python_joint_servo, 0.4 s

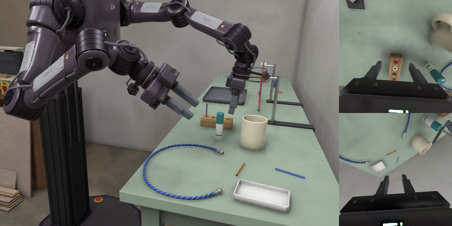R joints 1 33 23 117 -71 -34 98, 546 -320 183, 78 23 -59, 9 88 47, 36. L joints 94 -10 -139 31 -71 49 -47, 616 73 83, -14 0 -99, -2 -100 0, 77. Torso joints 739. Base. Camera 710 -1004 391, -29 91 -30, 95 31 2
right.servo_j([0.017, 0.579, 0.404, 2.048, -1.232, -0.595, 1.706])
right.gripper.move(0.036)
left.servo_j([1.645, -0.168, -2.418, 0.544, -1.233, 0.851, -0.817])
left.gripper.move(0.077)
torso.move(0.739)
base.move(0.000, 0.000, 0.000)

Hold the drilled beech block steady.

right.servo_j([0.017, 0.580, 0.406, 2.054, -1.237, -0.595, 1.714])
left.servo_j([1.655, -0.143, -2.375, 0.584, -1.244, 0.808, -0.815])
